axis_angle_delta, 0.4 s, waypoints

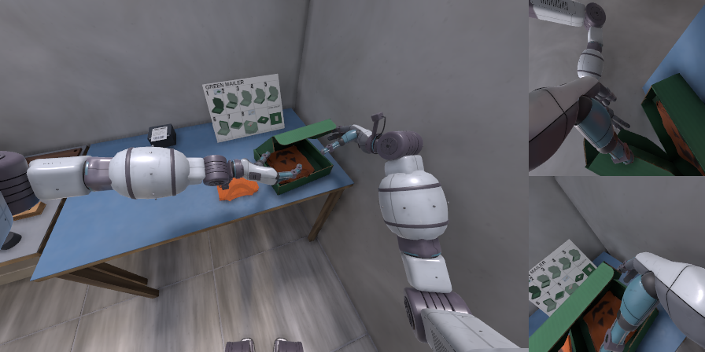R 750 -256 1001, 30 78 -54, 86 -47 -19, 119, tips 16 -32 144, 37 140 150, 6 126 154. L 659 -63 970, 78 -59 -19, 60 80 0, 117, tips 21 9 153, 30 -129 154, 6 -130 154. Base. Head 0 50. Camera 183 0 1457, 64 0 -77, 0 -100 0

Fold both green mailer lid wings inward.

right position: 0.9 -0.4 0.4; rotation: -0.49 -0.47 0.74 0.1; gripper: 11.9; thumb: 0.0 0.0 0.0; index: -1.2 -1.1 0.4; middle: 0.0 0.0 0.0
left position: 0.3 0.8 0.5; rotation: -0.30 0.58 -0.76 0.2; gripper: 11.7; thumb: 0.1 0.0 0.0; index: 0.0 -0.1 0.0; middle: 0.0 0.0 0.0
base: 0.0 0.0 0.0
